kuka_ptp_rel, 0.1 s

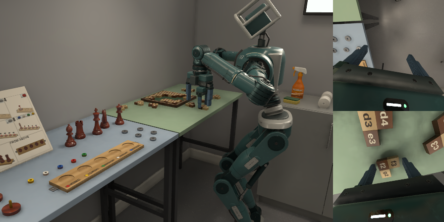R joints 89 40 -106 123 -100 76 103, 346 -126 824, 0 0 -100, -32 -95 0, 74. L joints 117 102 -90 125 -80 114 -95, 266 439 1013, 0 1 -100, -86 50 0, 110. Torso joints 340. Base. Camera 23 1690 1373, 28 -91 -31, -95 -30 2

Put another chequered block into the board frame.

R: GRIP(47.5)
